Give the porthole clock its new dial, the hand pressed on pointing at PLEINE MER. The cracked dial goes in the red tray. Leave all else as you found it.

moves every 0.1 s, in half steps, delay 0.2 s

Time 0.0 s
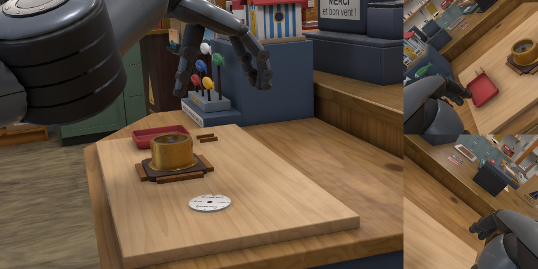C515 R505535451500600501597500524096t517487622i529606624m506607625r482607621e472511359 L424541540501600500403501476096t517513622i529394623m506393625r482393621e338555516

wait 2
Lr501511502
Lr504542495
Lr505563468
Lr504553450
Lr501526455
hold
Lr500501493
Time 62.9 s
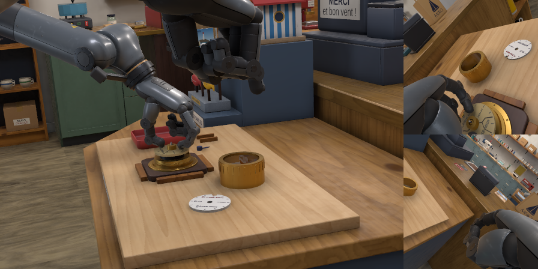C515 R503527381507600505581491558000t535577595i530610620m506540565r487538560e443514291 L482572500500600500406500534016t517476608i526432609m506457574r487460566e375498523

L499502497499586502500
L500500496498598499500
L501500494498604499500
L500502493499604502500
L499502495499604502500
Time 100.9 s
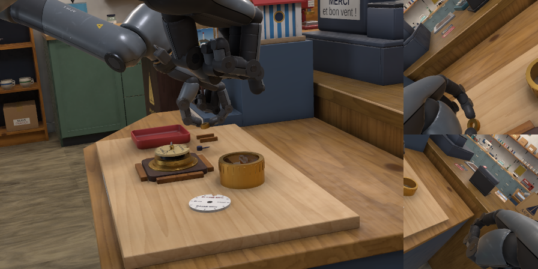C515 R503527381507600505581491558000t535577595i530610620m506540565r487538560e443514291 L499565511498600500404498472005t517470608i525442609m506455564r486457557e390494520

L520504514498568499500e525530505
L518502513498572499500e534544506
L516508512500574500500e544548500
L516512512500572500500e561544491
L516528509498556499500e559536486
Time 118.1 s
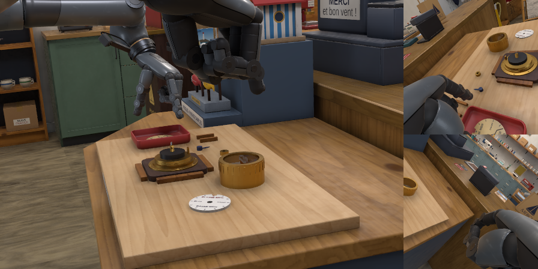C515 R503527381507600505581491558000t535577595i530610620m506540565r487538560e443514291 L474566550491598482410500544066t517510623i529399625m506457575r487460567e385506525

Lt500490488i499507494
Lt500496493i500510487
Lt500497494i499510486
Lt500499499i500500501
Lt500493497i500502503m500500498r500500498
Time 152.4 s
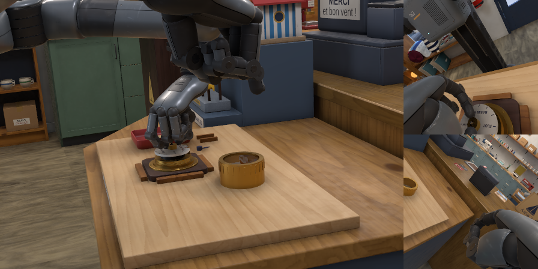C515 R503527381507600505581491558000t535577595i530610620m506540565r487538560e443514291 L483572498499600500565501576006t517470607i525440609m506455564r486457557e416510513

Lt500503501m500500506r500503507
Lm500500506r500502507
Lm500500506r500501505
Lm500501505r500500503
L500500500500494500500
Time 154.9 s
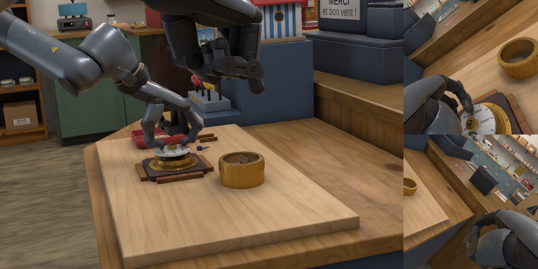C515 R503526381507600505581491558000t535577595i530610620m506540565r487538560e443514291 L482572499499600499416499447015t517476608i526432609m506456575r487460566e380502524

L498498496502396501500e595488467
L498498496502396501500
L498500496502398501500
L499502495501398503500e575502458
L500502493500396504500e571480446
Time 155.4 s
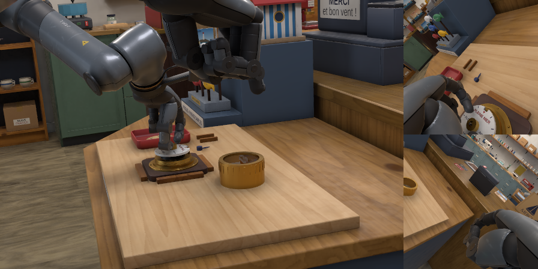C515 R503527381507600505581491558000t535577595i530610620m506540565r487538560e443514291 L482572499501600500497500400015t517476608i526432609m506456575r487460566e403500517

L500500493501400503500e562460437
L501496494500436500500e536466454
hold
L499498502500496500500
hold
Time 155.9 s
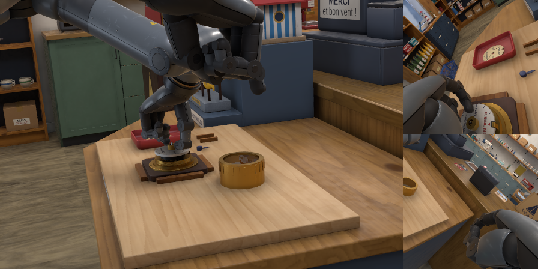C515 R503527381507600505581491558000t535577595i530610620m506540565r487538560e443514291 L482572498500600500573500432015t517476608i526432609m506456575r487460566e419494505

hold
hold
hold
L498502499t500495500i500505500
L498502499497502501500e500492496
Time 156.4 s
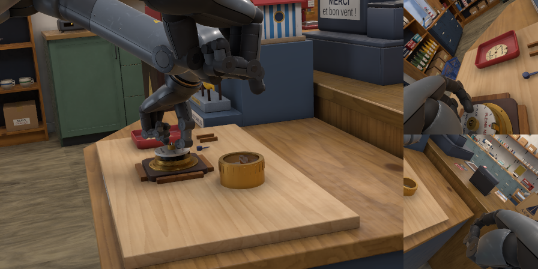C515 R503527381507600505581491558000t535577595i530610620m506540565r487538560e443514291 L482572498500600500575500433015t517476608i526432609m506456575r487460566e419494504

Li500505500e500490496
Li500506500
L500500500t500499500i500505500
Lt500499500i500506500
Lt500498499i500500499
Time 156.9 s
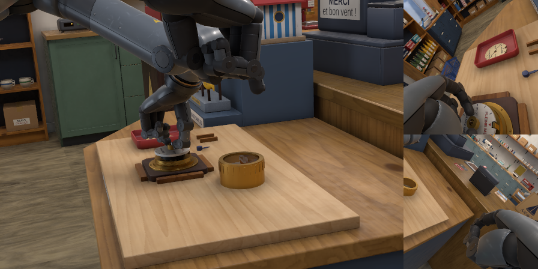C515 R503527381507600505581491558000t535577595i530610620m506540565r487538560e443514291 L481572498499600499574500433007t517471608i525439610m506456575r487460566e420493504

L501500498500508500500t500497500
L502500501501544498500t500500499i500503498e484484504
L501500503501580498500t500498499i499507498m500500498r500500499
L498500503498598499500t501496497i499510496m500500497r500500497
L498500503498602499500t501494498i499510496
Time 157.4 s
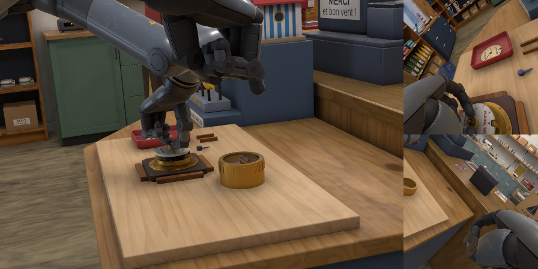C515 R503527381507600505581491558000t535577595i530610620m506540565r487538560e443514291 L482572498500600500564500423005t517469608i525439609m506456575r487460566e418491504

L501500503498602499500m500500497r500500497
L502502501500602500500m500500497r500500497
L502502501500604500500t501493497m500500497
L502502501498604499500i499509495m500500497r500500497e407520536
L502502501498602499500m500500497r500500497
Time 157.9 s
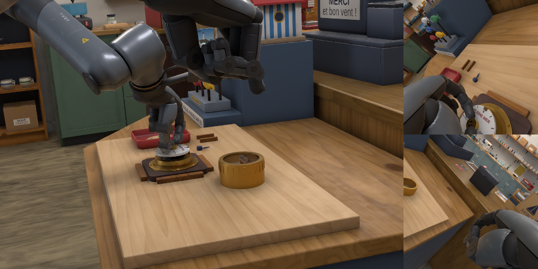C515 R503527381507600505581491558000t535577595i530610620m506540565r487538560e443514291 L482572499499600500474499403004t517469607i525441610m506456571r487459562e399492516

L502502501498602499500
L502502501498600499500m500500497r500499498
L502502501498594499500
L502502501498584499500
L502504501497576501500t502493498m500499498r500499499
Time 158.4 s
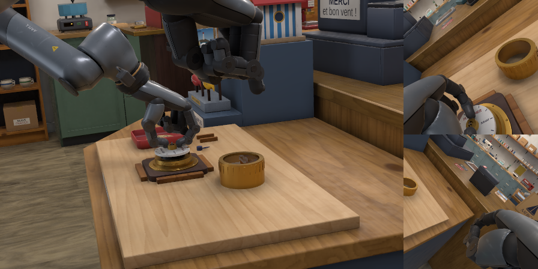C515 R503527381507600505581491558000t535577595i530610620m506540565r487538560e443514291 L483572499499600500403499475004t517469607i525441610m506456566r487459558e375498523

L502504501499570502500
L502502501500568500500
L502502501500568500500e526512503
L500502500500570500500e533526507
L500504500500580500500
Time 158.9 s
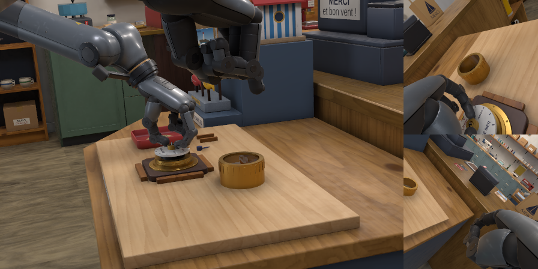C515 R503527381507600505581491558000t535577595i530610620m506540565r487538560e443514291 L483572499499600500410499543005t517470607i525442610m506455564r487458557e378499523

L501502498498594499500
L502502497497602501500
L502502497497604501500
L499502497499604502500
L499502497500604500500
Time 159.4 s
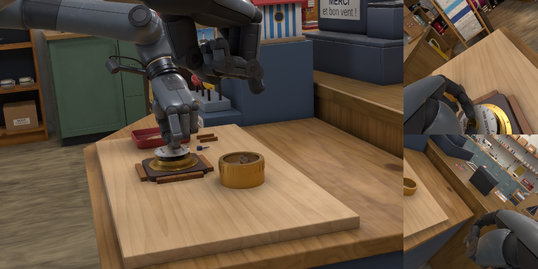C515 R503526381507600505581491558000t535577595i530610620m506540565r487538560e443514291 L483572499500600500462500593005t518470607i525442610m506455563r487458557e392504523

L499502497500604500500e585518461
L499502497500602500500
L499502497501570503500
hold
L500502500502506501500
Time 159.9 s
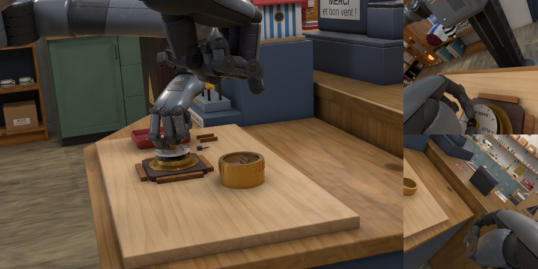C515 R503527381507600505581491558000t535577595i530610620m506540565r487538560e443514291 L483572498501600499560501580005t518470607i525442610m506455563r487458557e415510514

hold
hold
Lt500494498i500508495r500499499
Lt500498499i500503498
Lt500501500i500499500r500501500
Lr500501501
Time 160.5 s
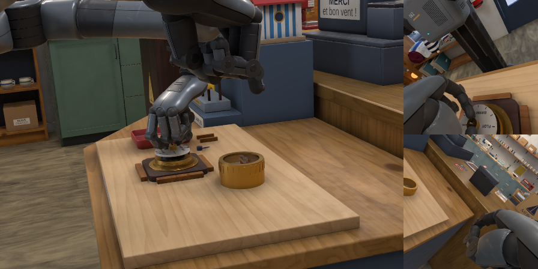C515 R503526381507600505581491558000t535577595i530610620m506540565r487538560e443514291 L483572498500600499565501576005t518470607i525442610m506455563r486457556e416510513

Lt500502500i500498500
Lt500503500i500497500
Lt500505500i501494500m500500501
Lt500506501i501491500m500501505r500501504
Lt499503500i500494499m500502507r500501505
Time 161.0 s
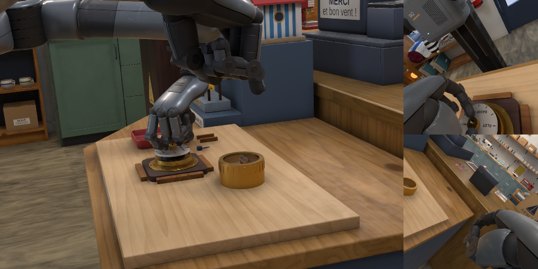C515 R503527381507600505581491558000t535577595i530610620m506540565r487538560e443514291 L483572497500600499565501576009t518472607i525439610m506455563r487458557e416511513

Lt499500500m500501508r500501505
Lm500500506r500501505
Lm500500504r500501504
L500500500500496500500r500500503
L502500501500464500500m500500501r500500502
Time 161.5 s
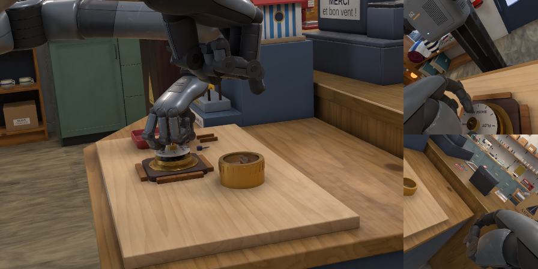C515 R503527381507600505581491558000t535577595i530610620m506540565r487538560e443514291 L483572497500600499565501576015t517476607i526432609m506456573r487460564e416511513

L502500501502424501500e452486528
L501498503502402501500
L501498503500398500500m500500501
L499500502500398500500e409476530
L498500503500396500500
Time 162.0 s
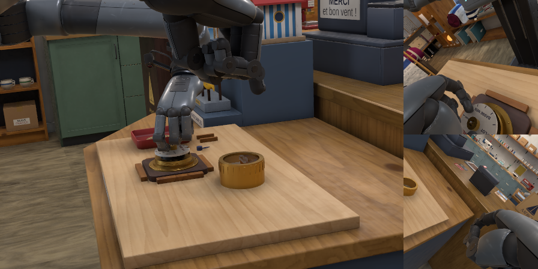C515 R503527381507600505581491558000t535577595i530610620m506540565r487538560e443514291 L483572498499600500513500599015t517475607i526432609m506456574r487460567e407508518

L500498504501398498500
L500500504501400498500
L498500503501408498500e431480504
L497498501501420498500
L498498499501428498500
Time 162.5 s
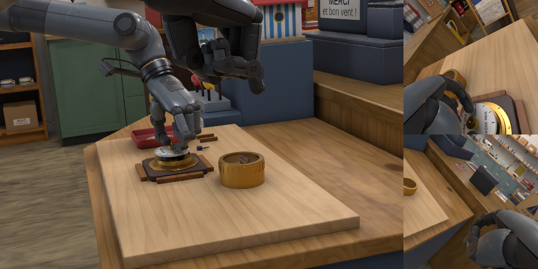C515 R503526381507600505581491558000t535577595i530610620m506540565r487538560e443514291 L483572499499600500427499568015t517475607i526432609m506457575r487460567e384503524

L498500499501430498500
L500500500501430498500
L498500499501428498500
L497500501501420498500
L499498502501410498500
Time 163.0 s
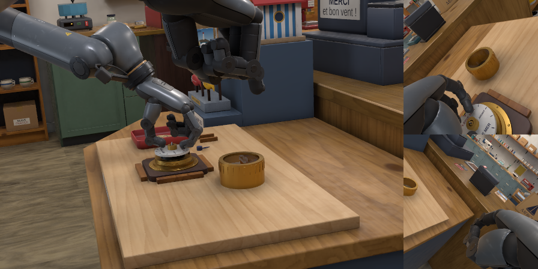C515 R503527381507600505581491558000t535577595i530610620m506540565r487538560e443514291 L483572499499600500400499507015t517475607i526432609m506457575r487460567e374502524

L500498500501404498500e549494496
L498500499500400500500
L498500499502396501500
L498500496502396501500
L498498496502396501500e594490469
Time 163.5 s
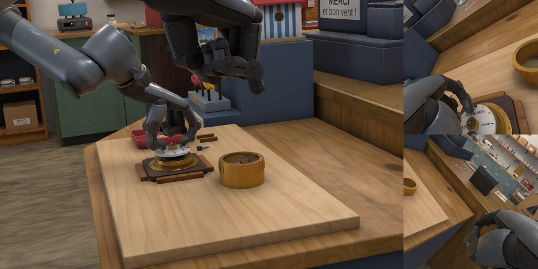C515 R503527381507600505581491558000t535577595i530610620m506540565r487538560e443514291 L482572499500600499438499421015t517475607i526432609m506457575r487460567e388501523

L498498496502396501500
L499498495501398503500
L499500495501398503500e577498459
L500502496500396504500e571482449
L500500496500398504500e563464439
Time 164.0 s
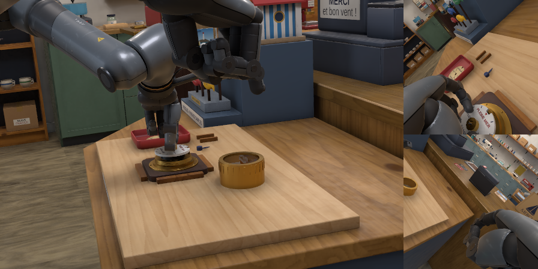C515 R503527381507600505581491558000t535577595i530610620m506540565r487538560e443514291 L481572499501600499521499402015t517475607i526432609m506457575r487460567e406501516

L501496494502428501500e541466452
L500496496500470500500
L498500499
hold
hold
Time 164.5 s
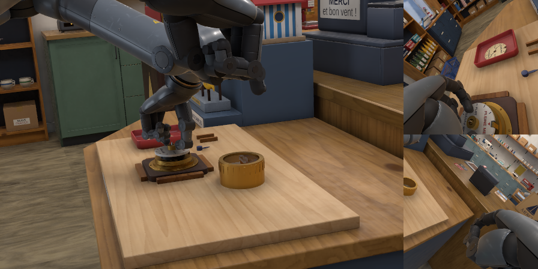C515 R503527381507600505581491558000t535577595i530610620m506540565r487538560e443514291 L482572498500600499574500433015t517475607i526432609m506457575r487460567e419495505

hold
L500500500503500499500t500497500i500504500e501492494
L500498500t500495500i500505500e503488490
L500498500e501492494
Li500505500
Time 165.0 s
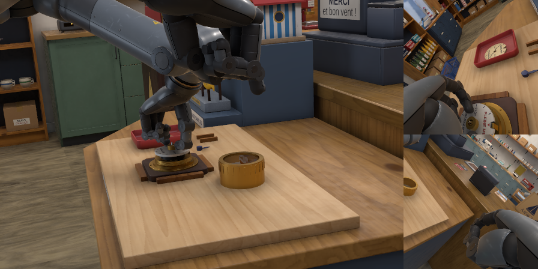C515 R503527381507600505581491558000t535577595i530610620m506540565r487538560e443514291 L481572498500600500574500433013t517474607i526434609m506457575r487460567e419494505

Li500505500
Lt500499500i500505500
Lt500498500i500505500
L500500500500506500500t500497501i500499500
L500500500500542500500t500501500i500501499e485476498
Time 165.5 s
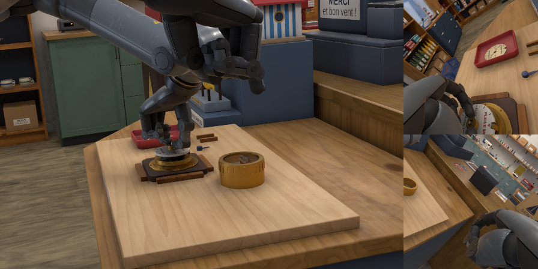C515 R503527381507600505581491558000t535577595i530610620m506540565r487538560e443514291 L482572498500600500574500433005t517470607i525440609m506457575r487460567e420493504

L501500503500582500500t500499499i500504498m500500499r500500499
L498500503500600500500t500498499i499506498m500500497r500500497
L498500503500602500500t500497499
L501500503500602500500t500496498i499506497m500500497r500500497
L501502503497602501500t501495498i500507497m500500497r500500497
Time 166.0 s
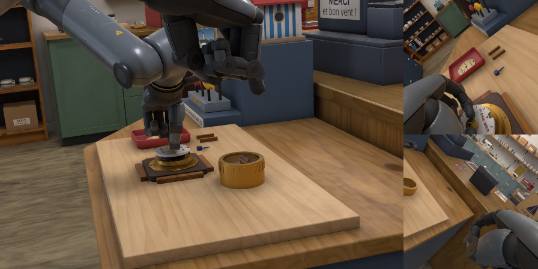C515 R503527381507600505581491558000t535577595i530610620m506540565r487538560e443514291 L482572499500600501522501403004t517470607i525441609m506456573r487460565e412490507

L501502503497604501500t501494498m500500497r500500497e409516545
L501502503500602500500t501494498i499507496m500500497r500500497
L503502502500602500500t501493498i499508496m500500497
L502502504497602501500t501492497i499509495m500500497r500499498
L502502504497600501500
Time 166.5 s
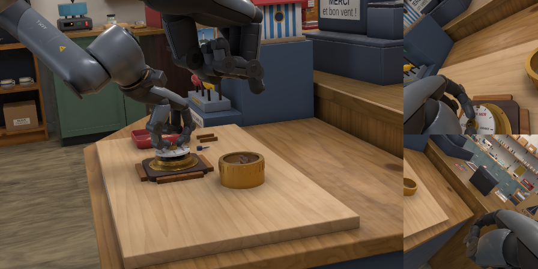C515 R503527381507600505581491558000t535577595i530610620m506540565r487538560e443514291 L482572499499600501432500427004t517469607i525441610m506456569r487460560e390493519

L502504504498594499500m500500497r500499498
L502502504498584499500
L502502504498574499500e491510504
L502504504499568502500m500499499r500499498
L502504504499568502500
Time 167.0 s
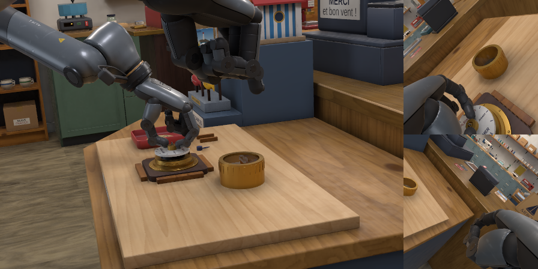C515 R503526381507600505581491558000t535577595i530610620m506540565r487538560e443514291 L483572499500600501400500506004t516469607i525442610m506456565r487459558e375498523

L502504504499568502500
L503502502497568501500e535518504
L503502502497580501500e547534506
L503502499497594501500
L503502499497600501500
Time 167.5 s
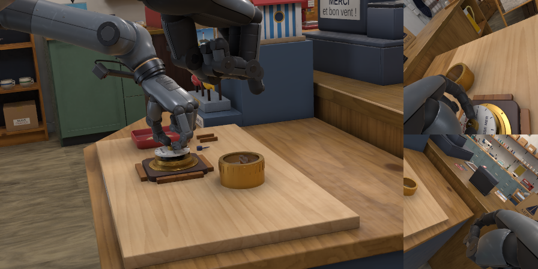C515 R503527381507600505581491558000t535577595i530610620m506540565r487538560e443514291 L483572499500600501424499566005t517470607i525442610m506455564r486458556e380500524

L504502498496604502500
L504502498498604503500e597526473
L504502498499602502500
L502502497499602502500
L502502497499600502500e579516460
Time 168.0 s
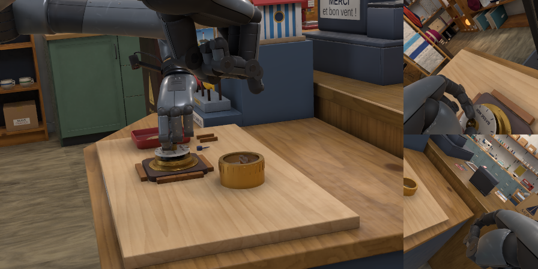C515 R503526381507600505581491558000t535577595i530610620m506540565r487538560e443514291 L483572498501600501519499598005t517469607i525441610m506455564r486458556e405509519

L502502497498568503500
L504502498499528502500
hold
hold
Lt501494498i499508495m500500499
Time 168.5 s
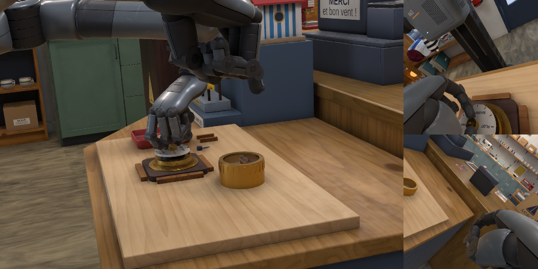C515 R503526381507600505581491558000t535577595i530610620m506540565r487538560e443514291 L483572498501600500565499576004t517469607i525441610m506455564r486458556e416511514

Lt501497499i500504498m500500499
Lt500501500i500499500m500500501
Lm500500501
Lt499503500i500498500
Li500498500
Lt500505500i501495500r500500501
Lt500506500i501491499m500501505r500501505
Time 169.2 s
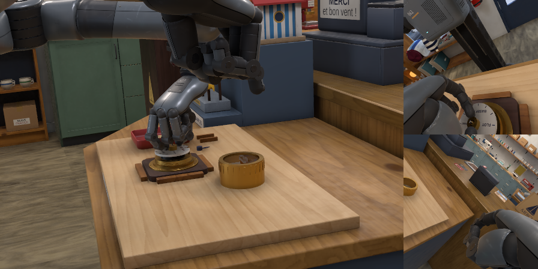C515 R503527381507600505581491558000t535577595i530610620m506540565r487538560e443514291 L483572497501600500565499576006t517470607i525439610m506455564r486458556e416511513

Lt500503500i500493499m500500506
L497500501t500501501i500497500m500500506r500501505
Lm500500506r500501505
Li500501500r500501505
L501500498500498500500m500500503
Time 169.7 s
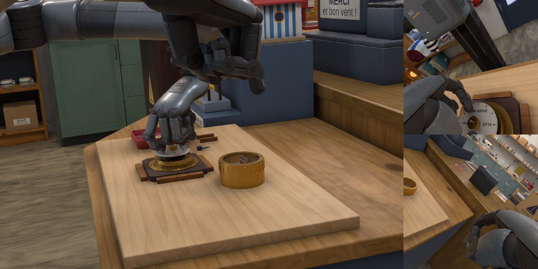C515 R503527381507600505581491558000t535577595i530610620m506540565r487538560e443514291 L483572497500600500565500576016t517476607i526431609m506456570r487459561e416511513

L503500499500466500500m500500502r500500502
L502500501500428500500m500500501
L500500504500408500500e434482534
L500498504500402500500
L500498504501400498500
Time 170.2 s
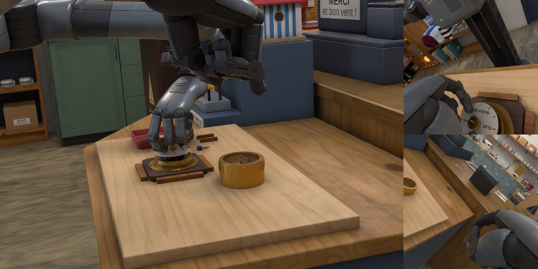C515 R503527381507600505581491558000t535577595i530610620m506540565r487538560e443514291 L484573497500600501542500591015t517475608i526432609m506456575r487460566e411511516

L501498503501402498500e412476525
L498500503500402500500
L498498503500402500500
L498500503501408498500
L499498502502418497500
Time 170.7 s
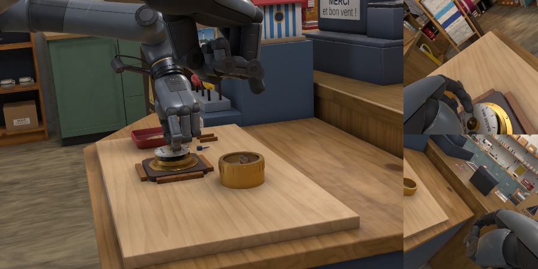C515 R503527381507600505581491558000t535577595i530610620m506540565r487538560e443514291 L484572499499600501453499588015t517475608i526432609m506456575r487460566e390504523

L499500502501424498500
L499500502499426497500
L497500501499428497500
L498500499501424498500e491498499
L498500499501418498500
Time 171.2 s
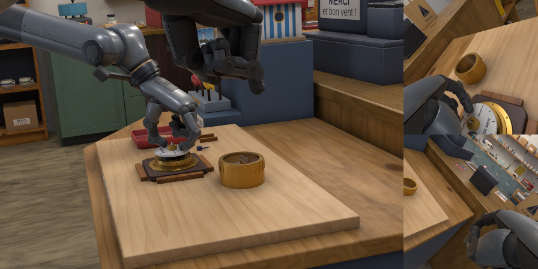C515 R503527381507600505581491558000t535577595i530610620m506540565r487538560e443514291 L483572500499600501405499530015t517475608i526432609m506456575r487460566e375503525

L500498500502414497500
L497500501501408498500
L498498499501404498500
L498498499503402499500e579492488
L498500499502402501500
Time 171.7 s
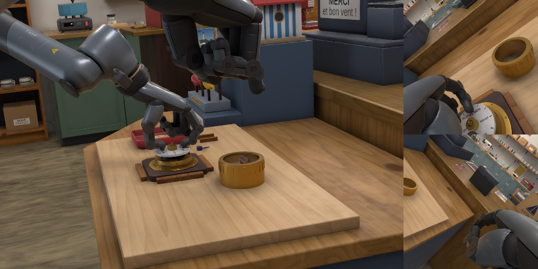C515 R503527381507600505581491558000t535577595i530610620m506540565r487538560e443514291 L482573499500600500411500454015t517475608i526432609m506456575r487460566e379503525

L499500497502402501500
L498500496502414501500
L499498497502452501500
hold
L497498501500498500500
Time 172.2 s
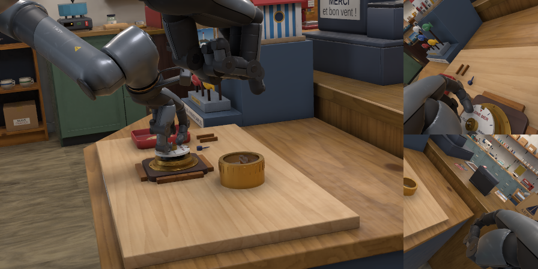C515 R503527381507600505581491558000t535577595i530610620m506540565r487538560e443514291 L482572499500600500479500402015t517475608i526432609m506456575r487460566e400502520

L498500499
hold
L500502500499500502500t500496500i500504500
Lt500495500i499505500
Li499505500
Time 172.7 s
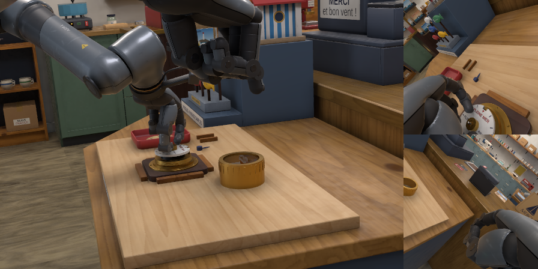C515 R503527381507600505581491558000t535577595i530610620m506540565r487538560e443514291 L482572499500600501486501401015t517475608i526432609m506456575r487460566e402502519

Li499505500
Li499505500
L500500500499500502500t500499500i499505500
Lt500498500i499505500
Lt500500499i500501499
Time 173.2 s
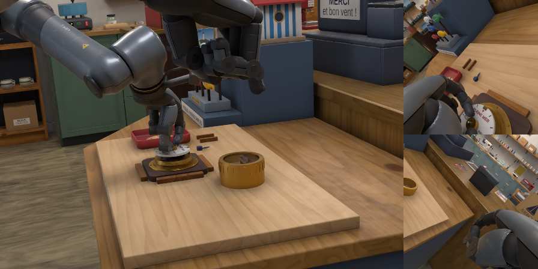C515 R503527381507600505581491558000t535577595i530610620m506540565r487538560e443514291 L482572499500600500486500401006t517471608i525439609m506456575r487460566e401502519

L498500499500512500500t501498498i500503497m500500498r500500498e489494503
L500502500498548499500t501496497i500505496m500500497r500500497
L502500501498582499500t501495498
L502500501498596499500m500500497r500500497
L502500501498598499500t500495499i499507497m500500497r500500497
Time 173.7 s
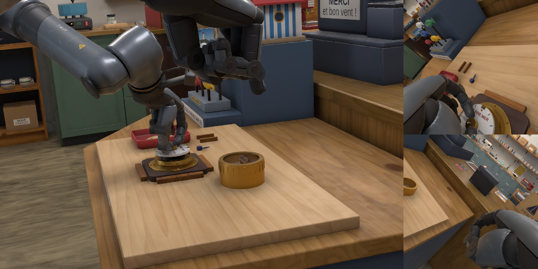C515 R503527381507600505581491558000t535577595i530610620m506540565r487538560e443514291 L482573499499600500470499404005t518470607i525441608m506456573r487460565e398502520

L502500501498598499500m500500497
L502502501498596499500t500493498i499508496m500500497r500500497
L502502501498590499500t501493498i499509496m500500497
L502502501498586499500m500500497r500499497e473492498
L501502503497580501500
